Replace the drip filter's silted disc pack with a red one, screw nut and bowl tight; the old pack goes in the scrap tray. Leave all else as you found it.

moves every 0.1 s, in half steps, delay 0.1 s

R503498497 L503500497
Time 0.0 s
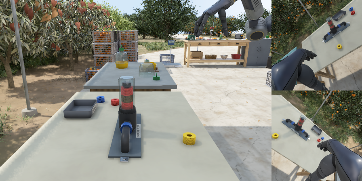C516 R580504481500600500400500500096t515488623i521606624m504606625r487607622l472604602e651500526 L599512378500600500600500500096t515512623i521394624m504394625r487393622l472396602e661502427

R503504497 L503506497
R501518497e499518498 L501518497e500518500
R502532499e500534500 L501532497e498534501
R502540499e498540501 L502540499e497540499
R502534499e496536499 L502536499e496538499
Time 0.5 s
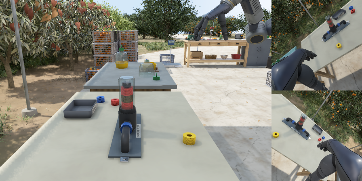C516 R580509481500600500400500500096t515488623i521606624m504606625r487607622l472604602e651504525 L599518378500600500600500500096t515512623i521394624m504394625r487393622l472396602e662506427

R503522497e496526499 L503522497e496526499
R503506497 L503506497
hold
hold
hold
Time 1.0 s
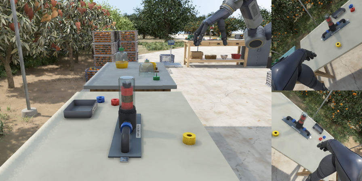C516 R580513481500600500400500500096t515488623i521606624m504606625r487607622l472604602e651509526 L599522378500600500600500500096t515512623i521394624m504394625r487393622l472396602e661512427

hold
B501499500
B505496502
B512492506
B520487510
B526482512
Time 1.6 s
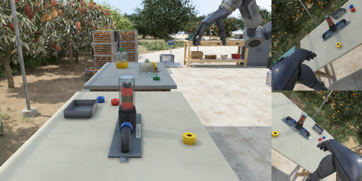C516 R578513482500600500400500499096t515488623i521606624m504606625r487607622l472604602e648509527 L598522379500600500600500501096t515512623i521394624m504394625r487393622l472396602e659512428

B532478515
B538475518
B543471520
B547468522
L502500499 B551467523
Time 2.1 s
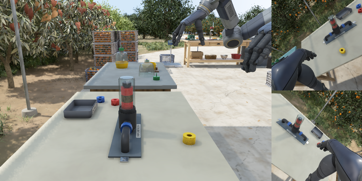C516 R555513485500600500400500493096t515488623i521606624m504606625r487607622l472604602e622509535 L581522384500600500600500507096t515512623i521394624m504394625r487393622l472396602e640512437

B554465524
B555464526
B556463527
B555463526
B554464525
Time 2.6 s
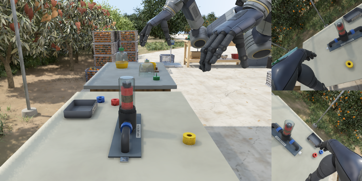C516 R519514488500600500401500483096t515488623i521606624m504606625r487607622l472604602e582509544 L555522390500600500599500517096t515512623i521394624m504394625r487393622l472396602e608512448

B552466524
B550467523
B546469521
B541473519
B535477517
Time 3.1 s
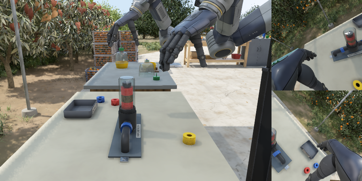C516 R485514488500600500403500474096t515488623i521606624m504606625r487607622l472604602e542509549 L529522393500600500597500526096t515512623i521394624m504394625r487393622l472396602e578512456

B530480514
B523484511
B517488508
B510493505
hold
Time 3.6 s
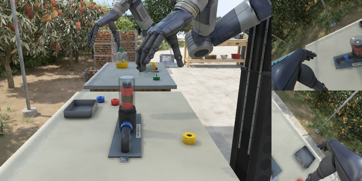C516 R467514486500600500405500469096t515488623i521606624m504606625r487607622l472604602e521509550 L516522394501600500595500531096t515512623i521394624m504394625r487393622l472396602e561512459

hold
hold
hold
hold
hold
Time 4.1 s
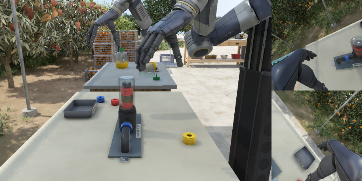C516 R467513486500600500405500469096t515488623i521606624m504606625r487607622l472604602e520509550 L516522394500600500595500531096t515512623i521394624m504394625r487393622l472396602e560512459

hold
Li501500500r500513502l500503502
Li502500500m501500500r501546492l502524507
Li502500500m502500500r502560468l506556494
Lr502547450l507560465
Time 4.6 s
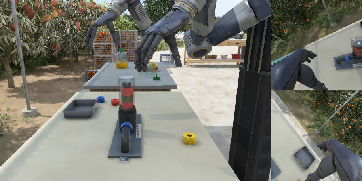C516 R466514486500600500405500469096t515488623i521606624m504606625r487607622l472604602e520509550 L515522394500600500595500531096t515512623i522395624m504394625r488403623l472398604e560512459

Lr502519457l504536454
Lr501504477l501507468
Ll500499487
Ll500499496
Lr500500498l501500498
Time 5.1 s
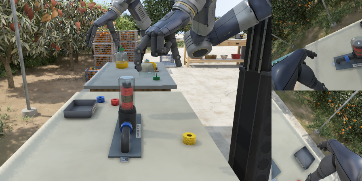C516 R466514486500600500405500469096t515488623i521606624m504606625r487607622l472604602e520509550 L515522394500600500595500531096t515512623i523394624m506394625r490460568l478461563e560512459

Ri501500500r500487501l500497502 Ll501500498
Ri502500500m501500500r500460494l502476507
Ri502500500m502500500r502440468l506444494 Ll500500499
Rm502500500r503451451l507440465
Rr503478455l504464454
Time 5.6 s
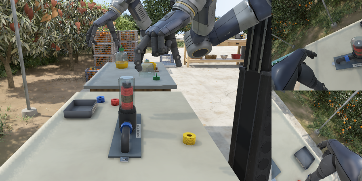C516 R466514486500600500405500469096t515488623i523605624m505606625r487576619l473587609e520509550 L515522394500600500595500531096t515512623i523394624m506394625r490460566l479461560e560512459

Rl501493468
Rl500501487
Rr500500498l501501496
Rr500500498l501500497 L502498499
R504498499 L497492499499502503500
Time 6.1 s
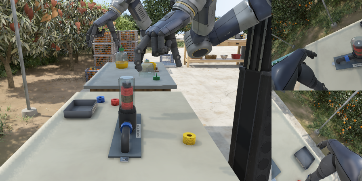C516 R466514486500600500405500469096t515488623i523606624m506606625r490540567l479539562e520509550 L515522394500600500595500531096t515512623i523394624m506394625r490460566l479461560e560512459

Rl500500499 L491482499498504507500
L484472501495504510500e494504489
L476460503493506513500e493508485
L470452505492510515500e491504484
L465442509490512520500e490502482
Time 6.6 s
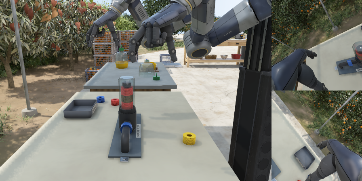C516 R466514486500600500405500469096t515488623i523606624m506606625r490540566l479539560e520509550 L511516394493600496596507527096t515512623i523394624m506394625r490460566l479461560e559512457

L463434516488514523500e490504480
L461426523486516523500e486504475
L461420529483520524500e487506473
L461416537481522525500e486504469
L464416547480524523500e485504467
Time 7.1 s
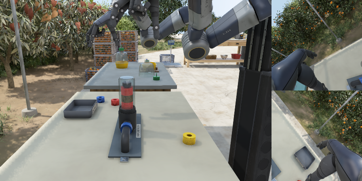C516 R466513486500600500405500469096t515488623i523606624m506606625r490540566l479539560e520509550 L499497399472595486595529510096t515512623i523394624m506394625r490460566l479461560e555513451

L470420558479528521500e484504463
L475424567477530522500e485504461
L480432576476530518500e485502461
L484442583476532516500e486504456
L486454582477532514500e486504448
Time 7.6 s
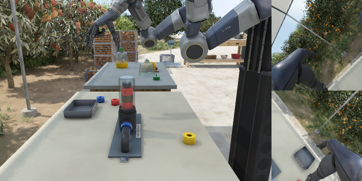C516 R466514486500600500405500469096t515488623i523606624m506606625r490540566l479539560e520509550 L489476414451584477587545481096t515512623i523394624m506394625r490460566l479461560e551514442

L484468576478532511500e484500436
L484482568483534507500e484498421
L483500558489534499500e486494410
L485520545493530492500e491492404
L490542535497526484500e499492404
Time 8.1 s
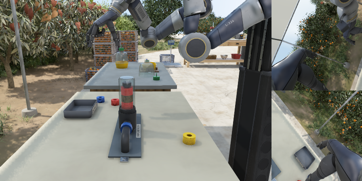C516 R466513486500600500405500469096t515488623i523606624m506606625r490540566l479539560e520509550 L483468437437575479571544444096t515512623i523394624m506394625r490460566l479461560e547513423

L495560525499524477500e506492406
L500572513500520473500e512490410
L504580501502514468500e517490415
L512582490506510465500e522490422
L515582483508506464500e526490429
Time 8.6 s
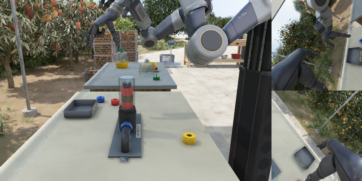C516 R466513486500600500405500469096t515488623i523606624m506606625r490540566l479539560e520509550 L482486444453588488566526430096t515512623i523394624m506394625r490460566l479461560e549510398

L518578478508502464500e526490437
L521570474508498466500e526490444
L523562474507496470500e525492452
L522552476509496474500e523494461
L521542479507496477500e520494469
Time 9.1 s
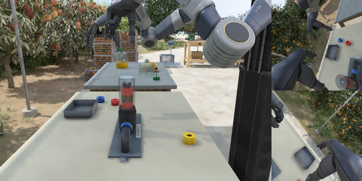C516 R466514486500600500405500469096t515488623i523606624m506606625r490540566l479539560e520509550 L487506439482598495571510430096t515512623i523394624m506394625r490460566l479461560e556508381

L517532482505496482500e516494476
L513522488504496486500e512496484
L508512493e507498489
L505504496501498497500
L504500499
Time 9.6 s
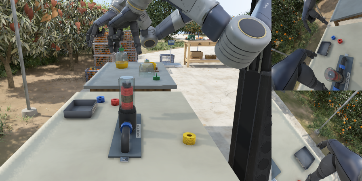C516 R466514486500600500405500469096t515488623i523606624m506606625r490540566l479539560e520509550 L492516434500600500574500433096t515512623i523394624m506394625r490460566l479461560e560507375

hold
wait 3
L504498501
L506498500
hold
L504498499
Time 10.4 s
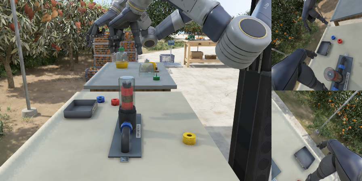C516 R466513486500600500405500469096t515488623i523606624m506606625r490540566l479539560e520509550 L492516434500600500575500434096t515512623i523394624m506394625r490460566l479461560e560507374

hold
hold
R505500515500506500500 L502508499500512500500t500494501i500508501m500507500
R506504534500516500500 L502518499500526500500t500489501m500511500
R509506554500524500500 L503528501500542500500t500492501i501507501m500505500
R512508572500532500500 L503536501498556501500t500496500i501503500m500504500
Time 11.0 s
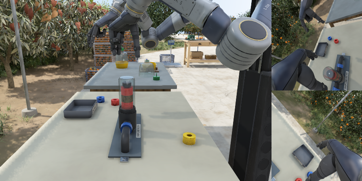C516 R467514490500600500403500474096t515488623i523606624m506606625r490540566l479539560e521510551 L492518434500600500568500427090t515506624i523401625m506400625r490460566l479461560e561508375

R514510586500538500500 L502544499500564500500t500492501i500505500m500504500r500499499l500500499
R514512590502540499500e536516533 L502550499500570500500t500499500i500501500m500502500r500499500l500499500
R513512582502536499500e532512530 L504552499501572502500l501500500
R511510570500532500500e528510523 L502550499501572502500r500500501l500500501
R509506549500522500500 L502550499500572500500
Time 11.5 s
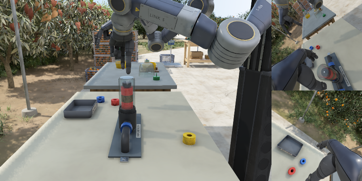C516 R470518514500600500401500511096t515488623i523606624m506606625r490540566l479539560e531515560 L492532434500600500506500400081t515501624i524405626m506405625r490459566l479461559e557508379

R507502529502514499500 L502548499500572500500
R504500513 L503544497501564502500
L503536497501554502500t500496500i500503500m500504500
R504498499 L504526499498540501500t500495500i500504500m500505500
L502516499498526501500t500495500i500504500m500505500
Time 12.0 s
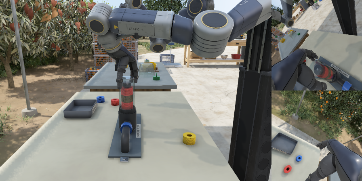C516 R470518520500600500402500520096t515488623i523606624m506606625r490540566l479539560e534517562 L492544434501600500449501414077t515499624i524406626m506407625r490460566l478461560e548503390

Lt500497500i500504500m500504500
L504500499501502502500t500495500i500502500l501500499
Lt500484500i499507500m500507499r500500498l501500498
Lt500497500i500501500m500502500r500500499l500500499
L503498497500500500500t500504500m500499500r500500501l500500501
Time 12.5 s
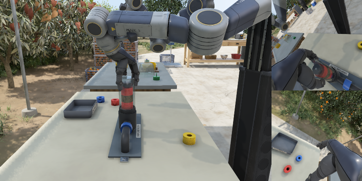C516 R470518520500600500402500520096t515488623i523606624m506606625r490540566l479539560e534517562 L492546434500600500442500418063t515490625i524412626m506413625r490460566l479461559e546501393

Lt500508500r500500501l500500501
R504498499 Lt500505500
R506496498 Lt500501500
hold
L502500499
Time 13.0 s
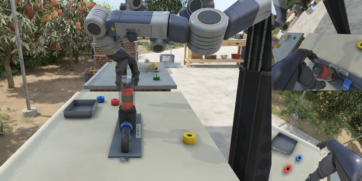C516 R471518520500600500402500520096t515488623i523606624m506606625r490540566l479539560e534517562 L492546434500600500442500418068t515495625i524412626m506412625r490460566l479461560e546501393

hold
hold
L504498499500498500500t500496500i500504500m500505500
L503498501500496500500
Lt500496500i500504500m500505500
Lt500496500i500504500m501505500
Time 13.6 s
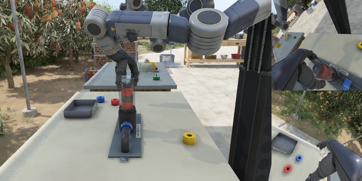C516 R471518520500600500402500520096t515488623i523606624m506606625r490540566l479539560e534517562 L492546434500600500443500418063t515493625i524414626m506415625r490460566l479461560e546501393

Lt500496500i500504500m501505500
Lt500496500i500505500m500505500
Lt500501500i500505500m499500500
L504498499500498500500t500500499i500500499m500501500
L503498497500492500500t501480498i499508499m500509498r500500499l500500499
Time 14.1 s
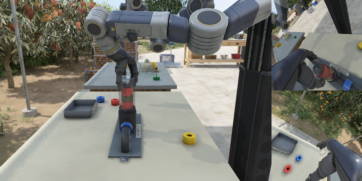C516 R471518520500600500402500520096t515488623i523606624m506606625r490540566l479539560e534517562 L492546434500600500444500417055t515490625i524420626m506420625r490460566l479461560e546501393

L503498497500486500500t503461491i498517497m500518495r500500497l500500497e508502485
L504498499501480502500t505450483i498525495m499525492l501500497
L504498499501474502500r500500497
L503498501500468500500t508450481i497527493m499528490r500500497l501499498
L503498501500460500500t511450481l501500498
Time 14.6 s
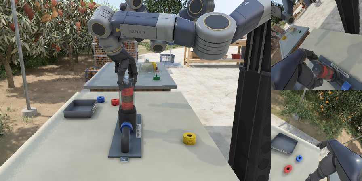C516 R471518520500600500402500520096t515488623i523606624m506606625r490540566l479539560e534517562 L492546434500600500457500410049t511486624i525422625m506421625r490460563l479461557e549504389

L500498500500434500500t513450481r500500497l500500498
L500500500500404500500t514450480l500500498
L502500499501392502500t514450480r500500497l500500498e575560458
L504500499501390502500
L506500500500390500500t508449480r499499498l500499498
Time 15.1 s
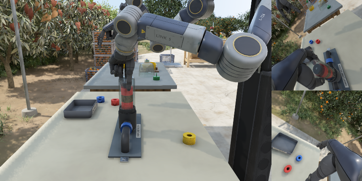C516 R471518520501600500402500520096t515488623i523606624m506606625r490540566l479539560e534517562 L492546434500600499535499406049t516486624i525422625m506422625r491460558l479460553e563516380

L507500502502392499500
L507500502502392499500
L505500503500392500500t505449480m500525490r500499499l500499499
L506500505500392500500
L506500505500392500500e464504551
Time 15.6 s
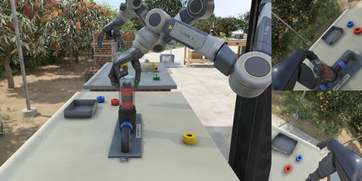C516 R471518520500600500402500520096t515488623i523606624m506606625r490540566l479539560e534517562 L492546434500600500599500483049t517486624i525422625m506422625r490459557l478459551e572527382

L503500503497390499500r500498499
L503498503497392499500
L503498503498398501500
L502500506498404501500e441464560
L497494516500430500500e428418510
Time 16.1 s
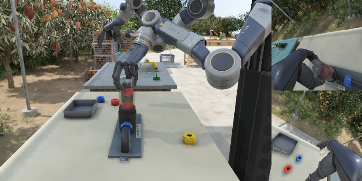C516 R471518520500600500402500520096t515488623i523606624m506606625r490540566l479539560e534517562 L492546434500600501574500567049t516486624i525422625m506422625r490457556l478459551e561527399

L499496509500460500500e427378460
L504498499497474499500t511451481i496528493m499529490e449400466
L504498499497476497500e472448498
L503498501499478498500e482470508
L503498501499480498500e483470507
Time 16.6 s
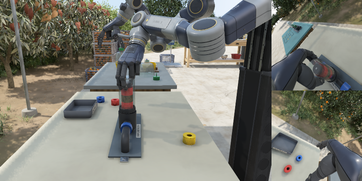C516 R471518520500600500402500520096t515488623i523606624m506606625r490540566l479539560e534517562 L492546434499600500539500592049t515486624i523421625m505422625r490457556l478459551e547506396

L501498502499482498500e483468512
L501500502499480498500e485468511
L501498502500480500500e485468511
L501498502498480501500e485470513
L501500502499478498500e485470517
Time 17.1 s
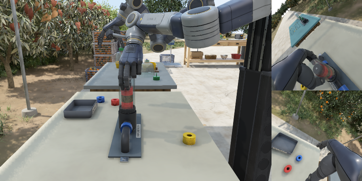C516 R471518520500600500402500520096t515488623i523606624m506606625r490540566l479539560e534517562 L492545434499600500519500598049t516486624i523421625m504422625r490457556l478459551e543498398

L501500502499450498500e477448534
L501500502499416498500t505456486i499524495m501523493e469426560
L501498502499420498500t501481497i499510499m501510498e479442555
L500498500500446500500t499500500i500499500m500499500e489468537
L500498500500476500500t500502500i499498500m500499500
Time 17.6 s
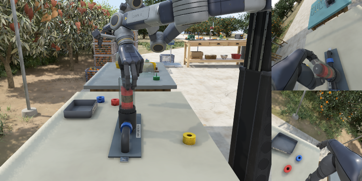C516 R471518520500600500402500520096t515488623i523606624m506606625r490540566l479539560e534517562 L492545434500600500465500594051t516486624i523420625m504421625r490457556l478459551e538485407

L502498499500496500500t501503500i500498500m499498500
L504498499500512500500t501504500i500497500m500498500
L504498499500528500500t500509499i500491500m501492500r500502504l500500502
L502496499500556500500t500505500i500492500m502491500l500501503e505484469
L504496499499584498500t499502500i501498500m502495500r500502507l501502506
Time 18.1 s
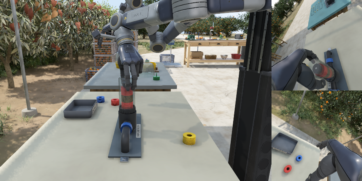C516 R471518520500600500402500520096t515488623i523606624m506606625r490540566l479539560e534517562 L492546434499600500474500597066t516494624i523412625m504414626r490458558l478459552e537483407

L503496497499598498500t499498500i501504500m501502500l500501503e514468437
L503498497500602500500r500500504
L504498499500602500500t500498500r500500502l500500502e525468425
L504498499500600500500r500500502
L504498499500600500500e542472420
